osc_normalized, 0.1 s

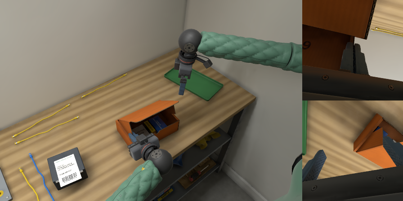R 627 -517 219, 5 0 -100, -56 83 -3, 110. L 645 -232 100, 91 -21 -35, 22 97 -1, 2. Base. Camera 184 150 920, 48 -51 -72, -72 -69 1

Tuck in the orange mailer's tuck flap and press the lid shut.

[0.030, 0.101, 0.017, 0.010, 0.027, 0.101, -1.00, 0.000, 0.000, 0.000, 0.000, 0.000, 0.000, 1.00, 0.000, 0.000, 0.000]
